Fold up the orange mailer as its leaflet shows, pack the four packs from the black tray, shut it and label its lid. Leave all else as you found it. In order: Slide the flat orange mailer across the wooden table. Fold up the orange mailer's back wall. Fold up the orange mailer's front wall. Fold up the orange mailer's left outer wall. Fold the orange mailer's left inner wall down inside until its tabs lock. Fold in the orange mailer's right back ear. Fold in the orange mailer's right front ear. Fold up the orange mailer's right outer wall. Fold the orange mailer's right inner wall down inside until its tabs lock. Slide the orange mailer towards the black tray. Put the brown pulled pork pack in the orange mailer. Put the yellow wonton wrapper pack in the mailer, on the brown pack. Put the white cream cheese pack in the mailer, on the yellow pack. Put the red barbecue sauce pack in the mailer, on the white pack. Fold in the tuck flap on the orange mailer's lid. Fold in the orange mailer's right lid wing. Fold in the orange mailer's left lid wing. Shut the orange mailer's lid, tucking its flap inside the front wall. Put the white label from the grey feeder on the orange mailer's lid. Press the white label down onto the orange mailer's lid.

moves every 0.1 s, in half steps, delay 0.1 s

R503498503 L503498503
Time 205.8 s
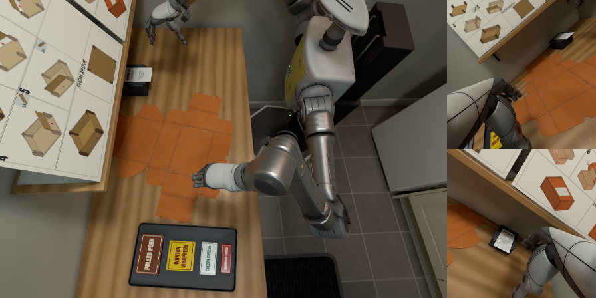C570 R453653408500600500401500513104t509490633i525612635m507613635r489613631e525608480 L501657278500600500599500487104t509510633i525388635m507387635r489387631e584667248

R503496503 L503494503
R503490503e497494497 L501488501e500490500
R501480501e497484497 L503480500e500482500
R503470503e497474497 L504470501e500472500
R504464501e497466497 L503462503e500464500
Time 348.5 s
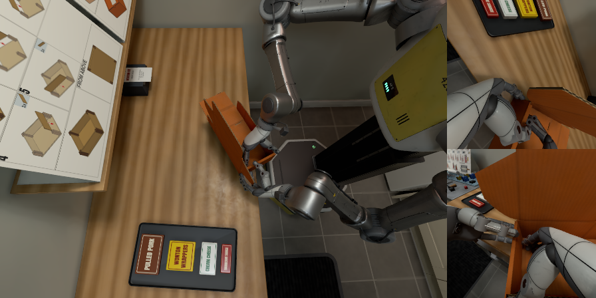C570 R542698306538583459408532478104t508480629i525616633m507610635r488611631e551632420 L530689294464524590544419539066t514477633i530402635m516387634r489414631e638695243

L494504508t498506500i495511500
L494504503t498505501
L499504496t498504501i497508501m492520501
Ri501503498 L503504492t499503500
Ri501503498 L504504493t499502499i498505500m493517500
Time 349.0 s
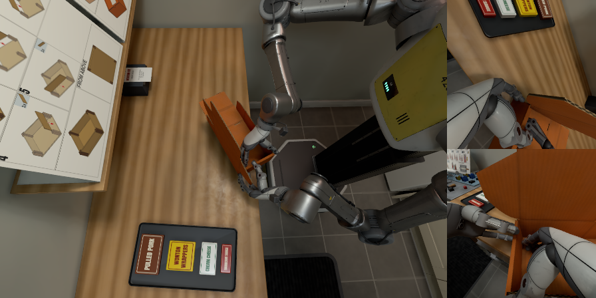C570 R541697306538583459408532479104t508485631i526617633m507610635r488611631e551631420 L528689292466523591543418537070t513486634i526407635m513392635r489413631e636694241

Ri501503498 L504504493t499501500
Lt499501500m494516500
Rt504529505 Lt499501500
Rt504528505 Lt499500500
R493512496501502501500t504527505i500504497 L506502506t499500500m494515500
Lt499500500
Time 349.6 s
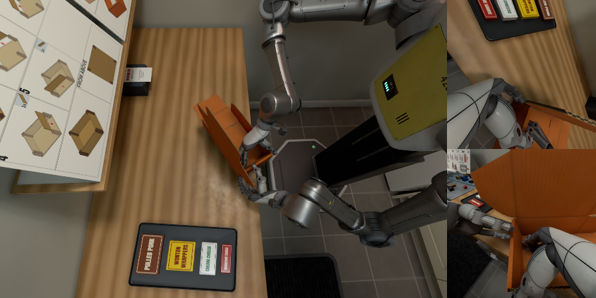C570 R541697306539583459408532478104t509489633i526616634m507610635r488611631e551631420 L527689290466522591543417536070t512488634i526409635m512394635r489413631e636694240

Rt504527505 Lt499500500
R492512494t504526505i499497501 Lt499500500
Ri499495502 Lt499500500
Ri500497501 Lt499500500
Ri500499500 Lt499500500
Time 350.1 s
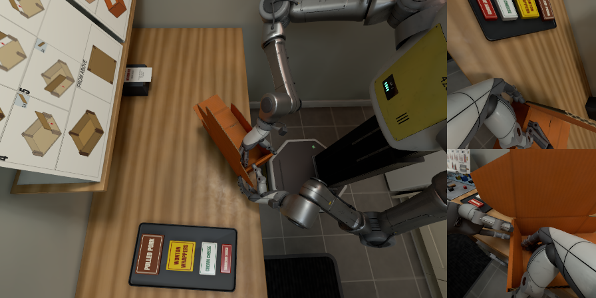C570 R541697306538583459408532478104t509488632i525611635m507610635r488611631e551631420 L527689290466522591543417536071t512488634i526409635m512394635r489413631e636694240

Rt504526505i500499500 Lt499500500
Ri500502499 Lt499500500
Ri501504498 Lt499500500
Ri501506498 Lt499500500
Lt499500500
Rt504525505i501506497 Lt499500500
Ri501505497 Lt499500500
Rt503524505i501506497 Lt499500500
Ri501508496 Lt499499500
Ri501509496 Lt499499500
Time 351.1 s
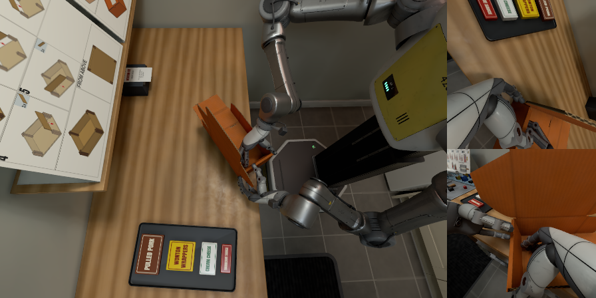C570 R541697306538583459408532478104t508488632i525610635m507610635r488611631e551631420 L527689290466522591543417536071t512489634i526409635m512394635r489413631e636694240

Ri501508496 Lt499500500
Ri501507496 Lt499500500
Ri501507496 Lt499500500
Lt499500500
Ri500500499 Lt499500500
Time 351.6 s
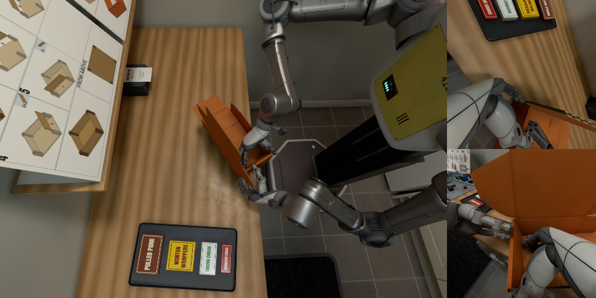C570 R541697306538583459408532478104t508487632i525616633m507610635r488611631e551631420 L527689290466522591543417536071t512488634i526409635m512394635r489413631e636694240

Ri500496502 Lt499500500
Ri500495502
hold
Ri500497501
hold
Ri500497500
hold
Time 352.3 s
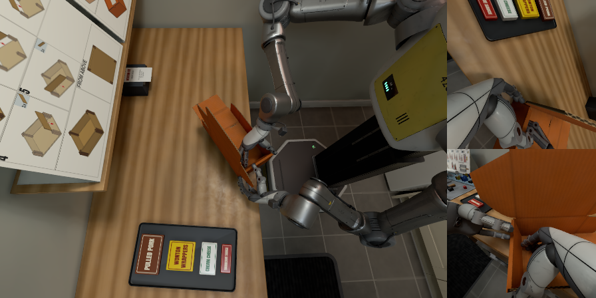C570 R541697306538583459408532478104t508487632i525611635m507610635r488611631e551631420 L527689290466522591543417536071t512489635i526409635m512394635r489413631e636694240

hold
Ri500499500
Rt504527506i500497501
hold
Ri500498501
Ri500500501
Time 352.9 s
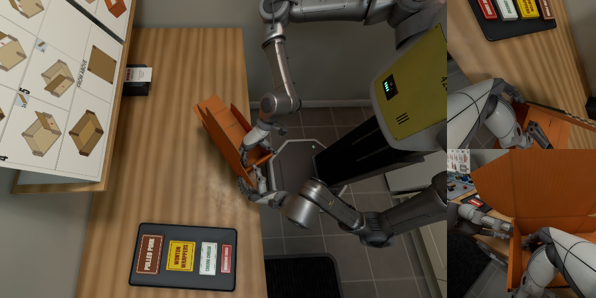C570 R541697306538583459408532478104t508486632i525608636m507610635r488611631e551631420 L527689290466522591543417536071t512489635i526409635m512394635r489413631e636694240

Rt504529506i500501500
Rt504530506i500502499
Rt504530506i501503499
Rt504529505
hold
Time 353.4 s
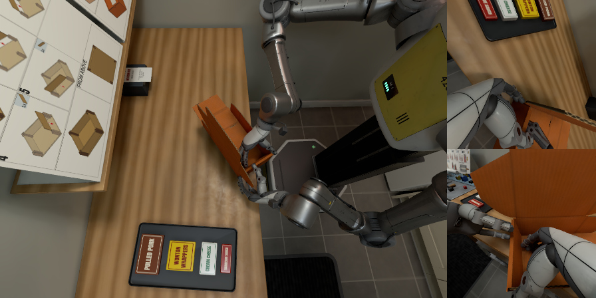C570 R541697306538583459408532478104t509488632i525610635m507610635r488611631e551631420 L527689290466522591543417536071t512489635i526409635m512394635r489413631e636694240

Rt504529505
hold
Rt504527505
hold
hold
hold
Ri500499500
hold
hold
Rt504530505
Ri500499501
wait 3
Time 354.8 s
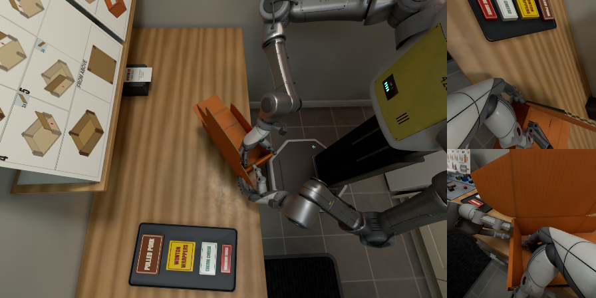C570 R541697306538583459408532478104t509491633i525611635m507610635r488611631e551631420 L527689290466522591543417536071t512489635i526409635m512394635r489413631e636694240

Rt504527505
Rt504526505
Rt504527505
hold
Rt504530505
hold
Rt504529505
hold
Rt504527505
Rt504527505
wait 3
Rt504530505
hold
hold
Li499503500
hold
Ri500500499
Rt504527504
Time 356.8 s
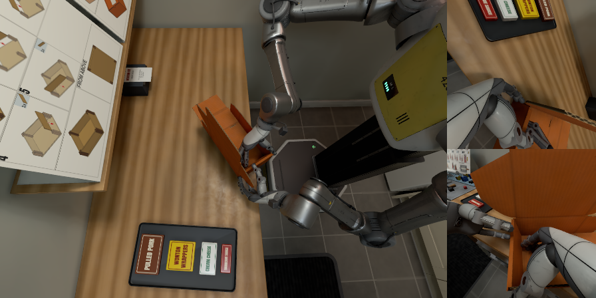C570 R541697306538583459408532478103t509491633i525610636m507610635r488611631e551631420 L527689289466522591543417536071t512489635i526409635m512394635r489413631e636694240

Rt504526505i500501499
Ri500504498
Rt504526505i501506497
Ri501508497
Rt504530505i501509496
Rt504530505i501509496
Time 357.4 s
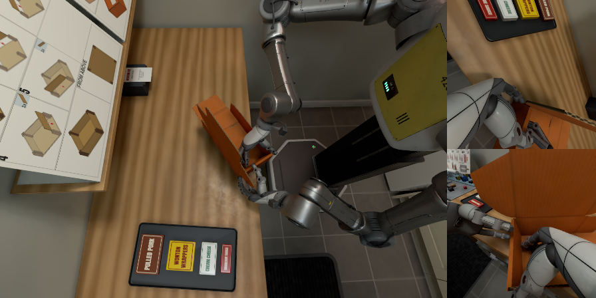C570 R541697306538583459408532478104t508488632i524610636m507610635r488611631e551631420 L527689289466522591543417536071t512489635i526409635m512394635r489413631e636694240

Rt504529505i501509496
Ri501508496
Ri501507496
Rt504527505i501506497
Rt504527505i501501499
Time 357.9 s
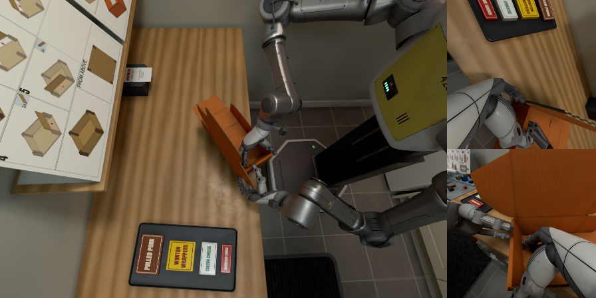C570 R541697306538583459408532478104t509489633i525616633m507610635r488611631e551631420 L527689289466522591543417536071t512489635i526409635m512394635r489413631e636694240

Ri500496501
Ri500497501
hold
Ri500502499
Rt504529505
hold
Ri501504498
Rt504528505
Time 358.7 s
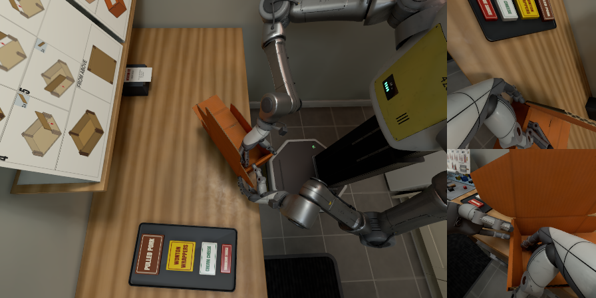C570 R541697306538583459408532478104t509489633i525609636m507610635r488611631e551631420 L527689289466522591543417536071t512489635i526409635m512394635r489413631e636694240

Ri501505498
Ri501506497
Ri501507497
Ri501508496
Ri501509496
Ri501508496
Ri501508496 L506502506
Ri501507496 L501502499
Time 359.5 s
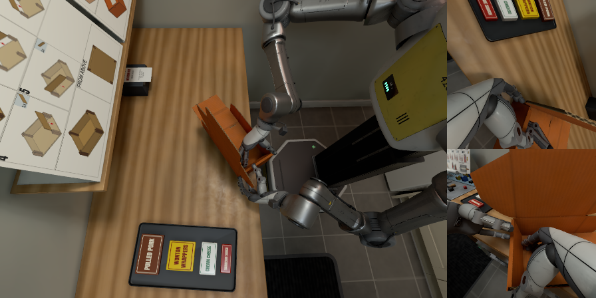C570 R541697306538583459408532478104t509489633i525615634m507610635r488611631e551631420 L527689289466522591543417536071t512489635i526409635m512394635r489413631e636694240

L497502491
Ri500497501 L497502486
Ri499494502 L503500486
L510498487t499499500
Rt503517502i500501500r499500501 L517498492t499499500
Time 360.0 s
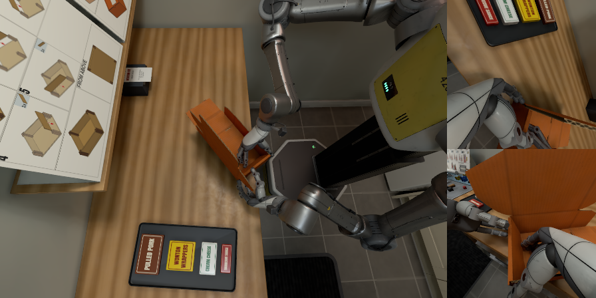C570 R540698306538583459407531478092t510501636i524609636m507610635r490611631e551632420 L526689285466522592542417536070t512489635i525410635m511395635r489413631e636693237

Rt502514502i500502499 L523498500503498497500t499500499
Rt502511501i501503499 L529496510503492497500t499500499
Rt501508501 L536496523504484496500t499500500
Rt501508501r497501500 L543494536504480496500t499500500
Rt501508501i500502499r496503499 L549496550504476496500t499500500
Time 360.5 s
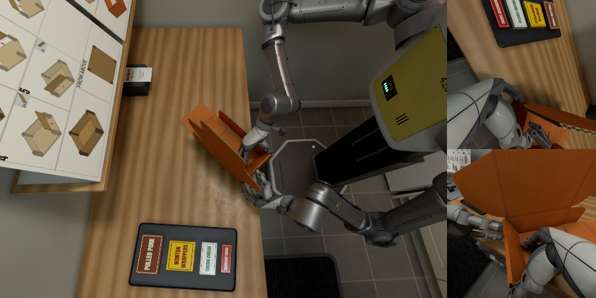C570 R540698306537583459407530478097t510496635i525609636m507610635r491607632e551632420 L532688285455522587539418541076t512488634i527404635m514388634r489413631e644695243

Rr496505499 L550496558506474494500t499500500e548514567
Rr496508499 L536498549t499500500e529506539
Rt503521505 L519500534511498492500t499500500e507502516
Rt503524506r496511498 Lt499499500e496502507
Rt504527506r496512498 Lt499499500
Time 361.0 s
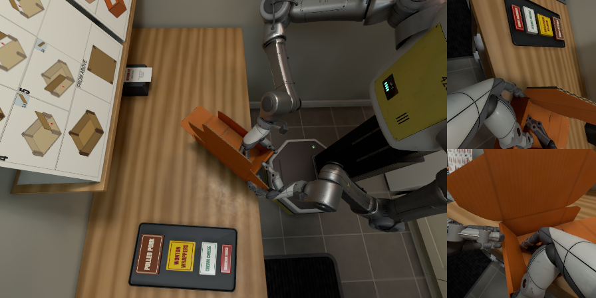C570 R541698307537583458407529477104t508483630i525606637m507610635r489605632e552633422 L537687290443523579534419548085t512489634i531395634m518381633r489413631e652697252

Rt504530507r496513498 Lt499500500
Rr497513497 Lt499500500
Rr497514497 Lt499500500
Rr497514497 Lt499500500
Lt499500500
Rt504530507r497513497 Lt499500500
Lt499500500
